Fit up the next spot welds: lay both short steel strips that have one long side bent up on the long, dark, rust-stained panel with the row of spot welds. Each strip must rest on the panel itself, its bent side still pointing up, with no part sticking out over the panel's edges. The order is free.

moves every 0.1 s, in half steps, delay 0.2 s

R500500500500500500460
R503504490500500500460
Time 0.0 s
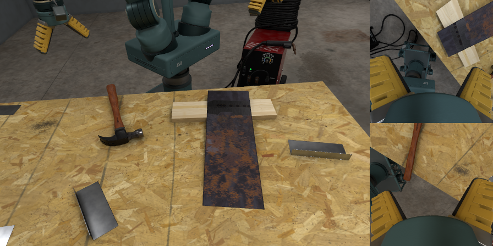C542 R411569414500600500433500426087e428492492 L554560439500600500433500426087e541508523

R505510473498502500460
R511524444494504499500
R515536413492508497460
R520546392489510495460
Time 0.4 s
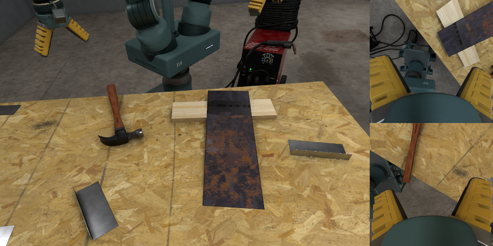C542 R411570411500600499432499427075e428493490 L554560439500600499433500426087e541508523

R523550382489510495475
R522552380490510497500
R522552376488510498500
R522554378487510496500
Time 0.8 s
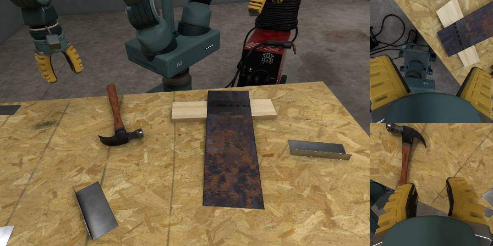C542 R415580389503600492427497431037e429498472 L554560439500600499433500426087e541508523

R522556380487510496500
R522560380487510496500
R523562382487510496500
R521566384487510494500
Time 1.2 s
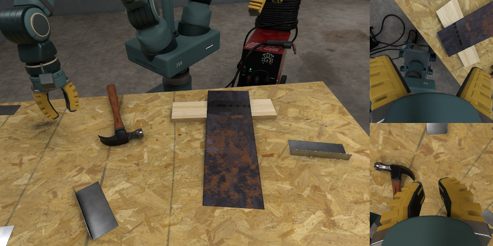C542 R419591364504599485423493437025e432509451 L554560439500600499433500426087e541508523

R520572388489508495500
R517576401489508495500
R514578423492506497500
R510568450494504497500
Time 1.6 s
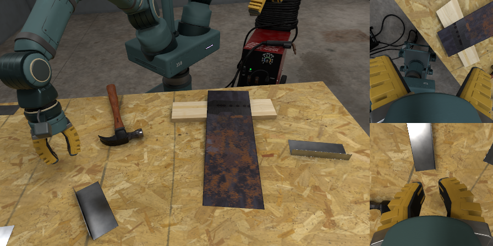C542 R423605341506597478419492442025e435528432 L554560439500600499433500426087e541508523

R505550477496502499500
R499526492
R500510498
hold
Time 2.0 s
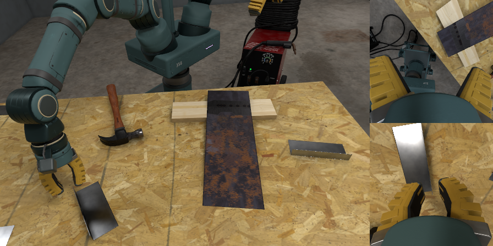C542 R425617332507596474417492445025e435544424 L554560439500600499433500426087e541508523

hold
R502502500
R505518493
R510536487
R512554486
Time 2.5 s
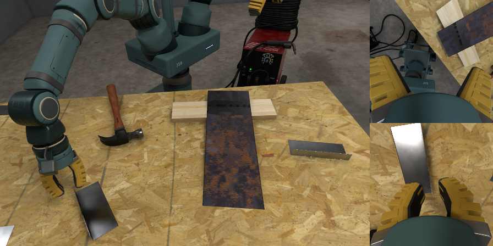C542 R425618332507596474417491445025e435544423 L554560439500600499433500426087e541508523

R509558489
R503546494
R501528496
R502512498
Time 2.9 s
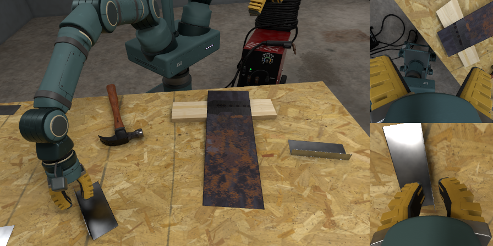C542 R427629329507596474417491445025e436552420 L554560439500600499433500426087e541508523

hold
hold
hold
R500500500500500500475
hold
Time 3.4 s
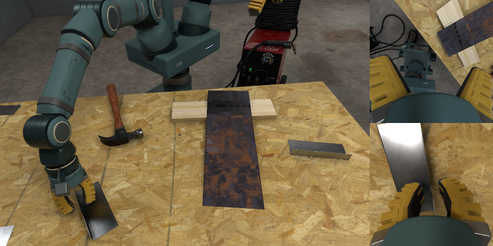C542 R427631329507596474417491445025e436555420 L554560439500600499433500426087e541508523

hold
hold
hold
hold
R500492500
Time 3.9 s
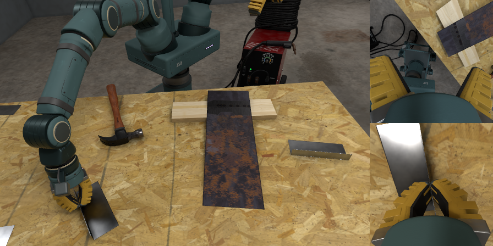C542 R427631329507596474417491445000e436555420 L554560439500600499433500426087e541508523

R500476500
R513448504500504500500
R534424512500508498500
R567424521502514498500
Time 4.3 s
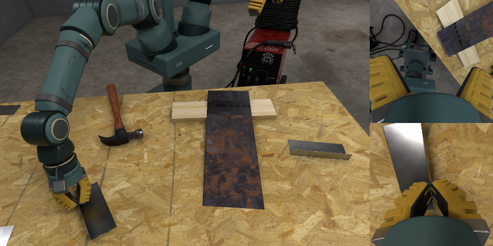C542 R427628329507596474417491445000e436553420 L554560439500600500433500426087e541508523

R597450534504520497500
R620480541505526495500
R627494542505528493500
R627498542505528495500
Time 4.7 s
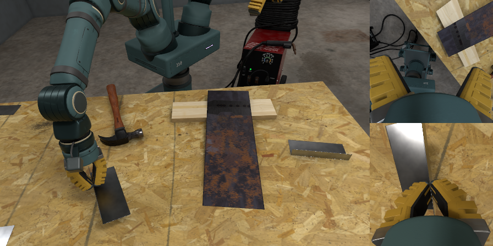C542 R442616334506596474411494455000e443540424 L554560439500600500433500426087e541508523

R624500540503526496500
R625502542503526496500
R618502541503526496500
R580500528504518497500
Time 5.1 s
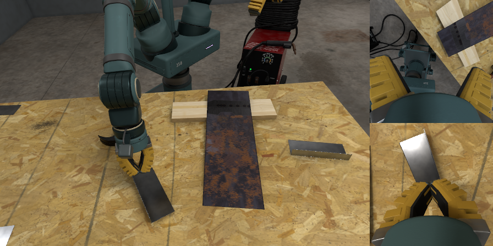C542 R468615342505597476404498473000e457532428 L554560439500600500433500426087e541508523

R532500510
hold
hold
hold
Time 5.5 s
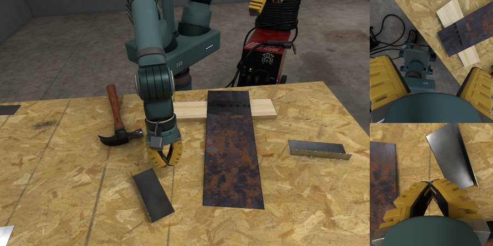C542 R482616346504597477401500483000e467529431 L554560439500600500433500426087e541508523

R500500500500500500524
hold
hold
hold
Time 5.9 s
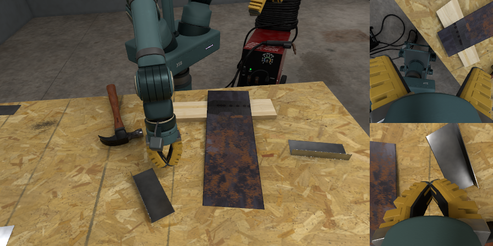C542 R482616346504597477401500483000e467530431 L554560439500600499433500426087e541508523

hold
hold
hold
R489502495502494502500
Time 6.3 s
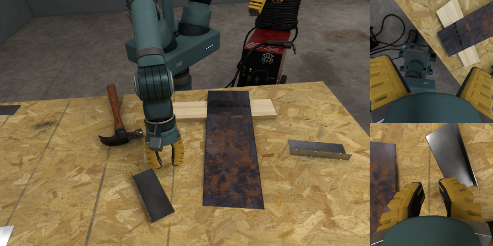C542 R482616346504597477401500483025e467530431 L554560439500600499433500426087e541508523

R472506488504486501500
R448512475506476503500
R431518465508470503500
R427530463510468503500
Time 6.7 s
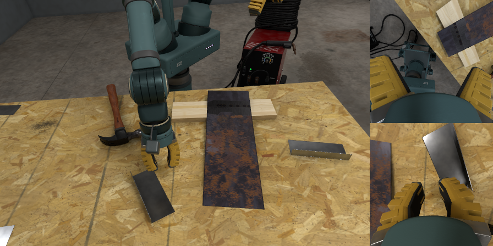C542 R478616344505598479403500477025e465531430 L554560439500600499433500426087e541508523

R431544465510468503500
R454554476506478501500
R480556486502490500500
R499544496
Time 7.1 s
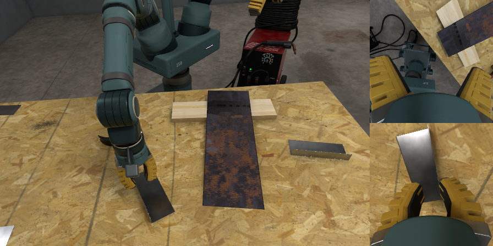C542 R464623337506599487410500456025e457542423 L554560439500600499433500426087e541508523

R502530498
R500516500
hold
hold
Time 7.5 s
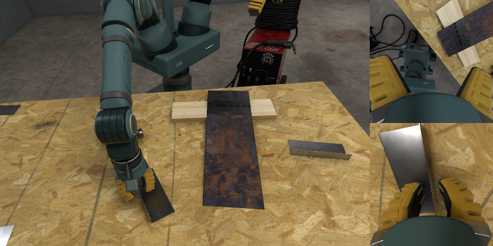C542 R462632336507599488411500454025e455550420 L554560439500600499433500426087e541508523

hold
R502500500500500500474
hold
hold
hold
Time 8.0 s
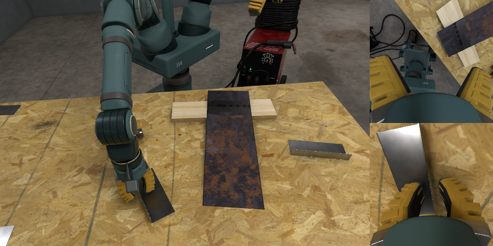C542 R463632336507599488411500454025e455550420 L554560439500600500433500426087e541508523

hold
hold
hold
hold
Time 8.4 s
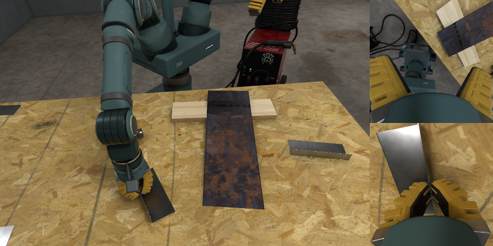C542 R463632336507599488411500454000e455550420 L554560439500600499433500426087e541508523

hold
R500488500
R500470500
R519444506500506500500
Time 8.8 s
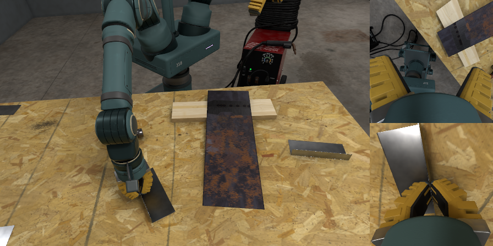C542 R463632336507599488411500454000e455550420 L554560439500600499433500426087e541508523

R549426518502514500500
R585434529504524499500
R612460540504534499500
R627488544506538497500
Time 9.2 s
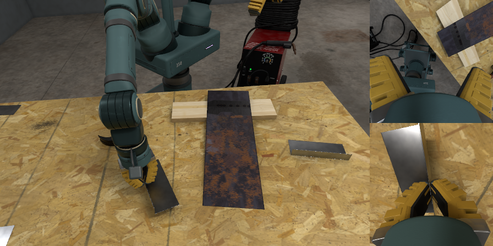C542 R469620338506599488408501460000e458544422 L554560439500600500433500426087e541508523

R629496544504540497500
R627500544506538497500
R627504546504538497500
R606514538504532497500
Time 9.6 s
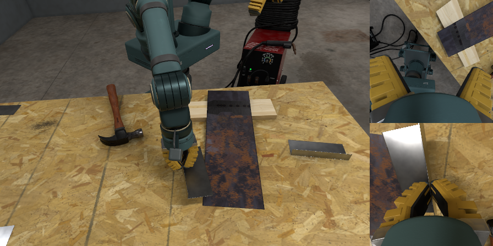C542 R494617347505599489401503486000e471538427 L554560439500600500433500426087e541508523

R582526527502526498500
R551532518502516498500
R523528509502508500500
R506518503
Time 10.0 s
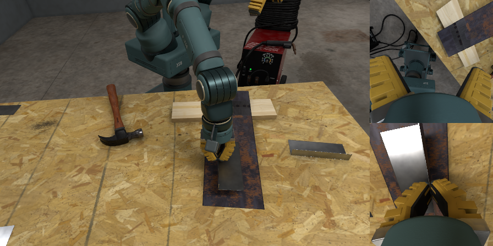C542 R515621354504600491400505507000e484539431 L554560439500600500433500426087e541508523

hold
hold
hold
hold
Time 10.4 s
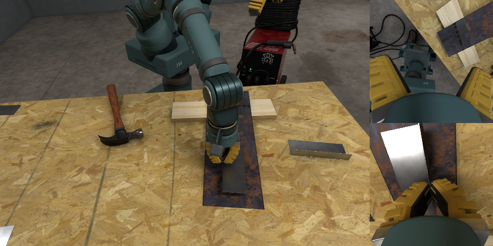C542 R517624354504600492401505509000e487542431 L554560439500600500433500426087e541508523

R498512498498500498500
R496524499
R496530501
R498524500
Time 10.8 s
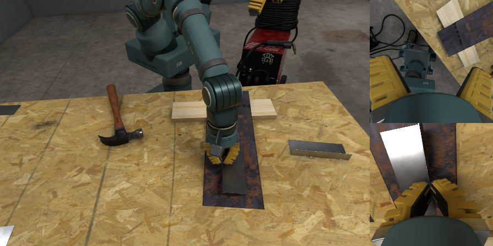C542 R516626354504599491401505509000e487542430 L554560439500600499433500426087e541508523

R500518500
R500510500
hold
R500506500
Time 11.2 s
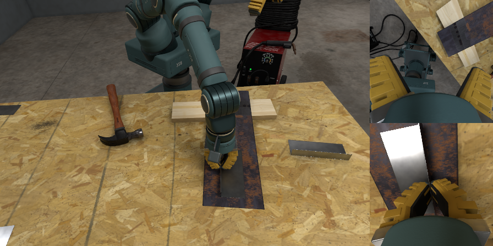C542 R516630354505599491401505509000e487544429 L554560439500600499433500426087e541508523

hold
hold
R500500500
hold
hold
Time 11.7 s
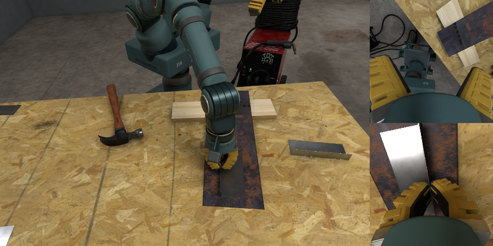C542 R516630354505599491401505509000e487544429 L554560439500600499433500426087e541508523

hold
R500500500
hold
hold
hold
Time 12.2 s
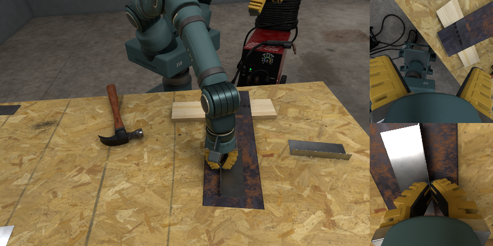C542 R516630354505599491401505509000e487544429 L554560439500600499433500426087e541508523

hold
R500500500500500500510
R500500500500500500508
hold
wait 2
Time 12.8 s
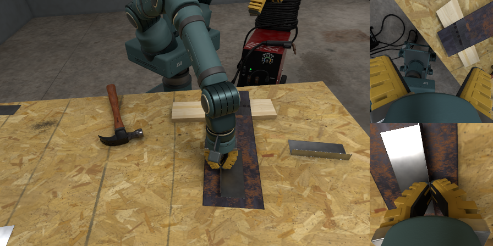C542 R516630354504599491401505509001e487544430 L554560439500600499433500426087e541508523

hold
R500494500
R500480500
R506454503500496498500
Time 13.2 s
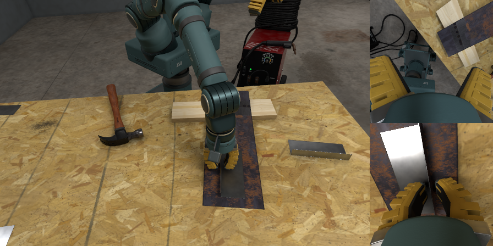C542 R516630354504599491401505509016e487544430 L554560439500600499433500426087e541508523

R517426508497486496500
R536424511495470495500
R558444514493454493500
R573476515489444491500
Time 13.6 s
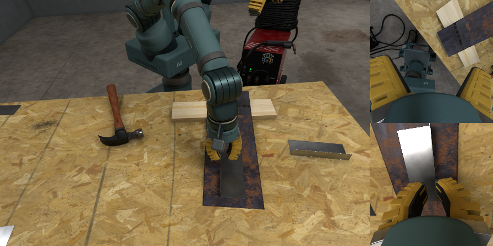C542 R518619355507599490400507503015e486539431 L554560439500600500433500426087e541508523

R577494514487442490500
R573500515485442490500
R575502514483442490500
R574502512481444492500
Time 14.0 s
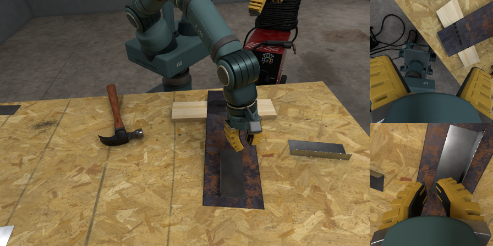C542 R533614358517598486407512464015e486536433 L554560439500600500433500426087e541508523

R577504514481444492500
R575502514479444493500
R573502515477444493500
R575502514475444493500
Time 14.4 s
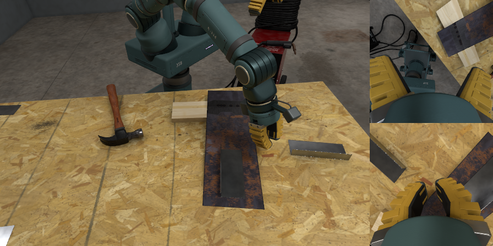C542 R548614360529594483430508429015e488538433 L554560439500600499433500426087e541508523

R575506514473446493500
R572508513473450493500
R564512512473454493500
R548516510479466497500
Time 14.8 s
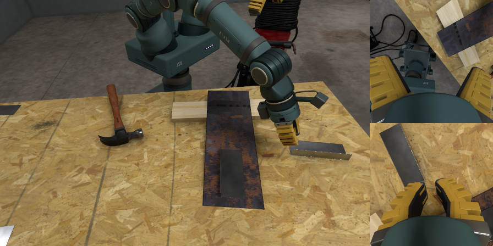C542 R563615363540589479463495407015e491542432 L554560439500600499433500426087e541508523

R531520506488480498500
R515516504494490499500
hold
R500502500
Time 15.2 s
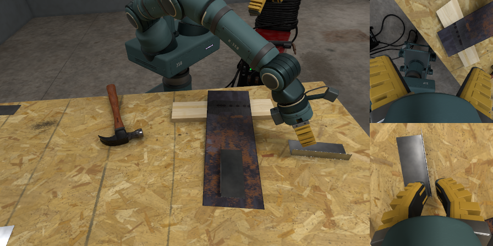C542 R572618364546586477483484403015e494547432 L554560439500600499433500426087e541508523

hold
hold
R514514496
R525530493
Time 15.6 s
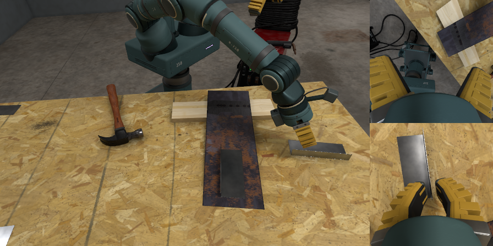C542 R573619365547586477484483403015e494548431 L554560439500600499433500426087e541508523

R531550492500500498500
R525554493
R513546494
R508528497
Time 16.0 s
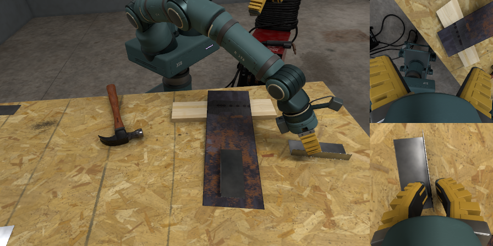C542 R577626363547585477484483403015e498555431 L554560439500600499433500426087e541508523

R502514498
hold
R500500500
hold
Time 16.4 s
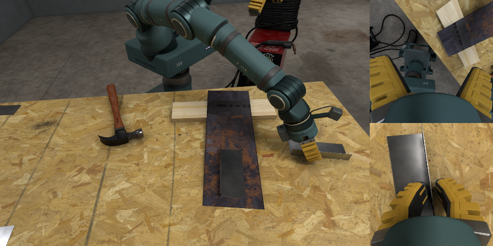C542 R579631362547585477483483403016e500562431 L554560439500600499433500426087e541508523

R500500500500500500484
hold
hold
hold
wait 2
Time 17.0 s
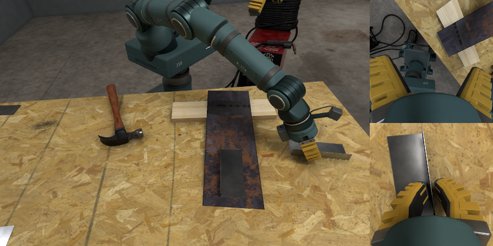C542 R579631363547585477483483403004e500561431 L554560439500600499433500426087e541508523

R500500500
R502486500
R500466500
R495432505500506502500
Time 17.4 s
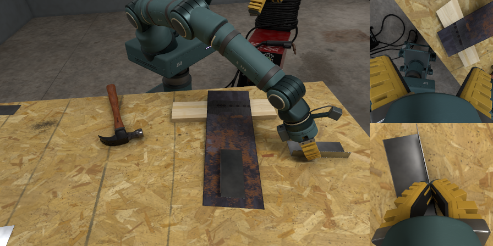C542 R579631363547585477483483403000e500561430 L554560439500600499433500426087e541508523

R481412513504514501500
R461420525508528503500
R438450538512542502500
R429480546514552502500
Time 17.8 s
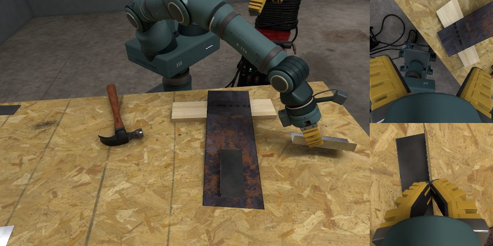C542 R576617364545586475477485404000e498552432 L554560439500600500433500426087e541508523

R425494546514554502500
R425500544514554502500
R423500544512556500500
R425500546508556501500
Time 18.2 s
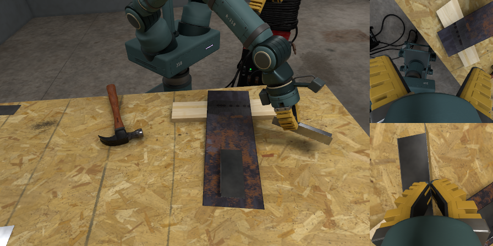C542 R562613373534589470445493417000e494532441 L554560439500600500433500426087e541508523

R427500546506554499500
R429500544506554499500
R427502544504554497500
R427500546502556498500
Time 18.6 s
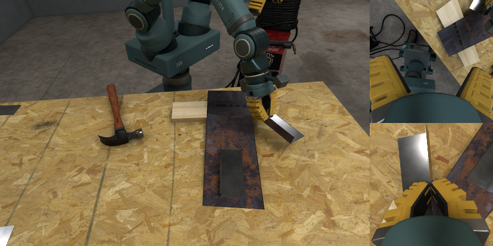C542 R547613383522591464417498444000e494519452 L554560439500600500433500426087e541508523

R429500546499556496500
R429502544497554496500
R431510541495552495500
R442520536495544495500
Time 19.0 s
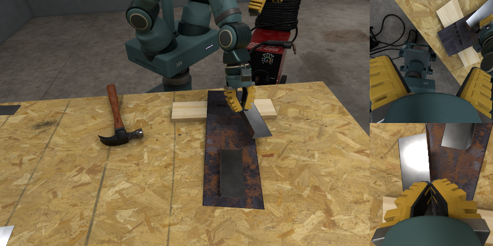C542 R532613393510591459402502480000e498512465 L554560439500600500433500426087e541508523

R455530528496534497500
R476532513498518498500
R489528506500508500500
hold
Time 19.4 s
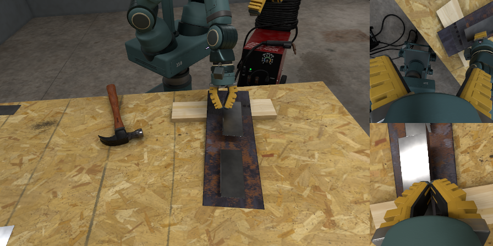C542 R521618400501589455400505508000e504511475 L554560439500600500433500426087e541508523

R500504500
hold
hold
R500512500
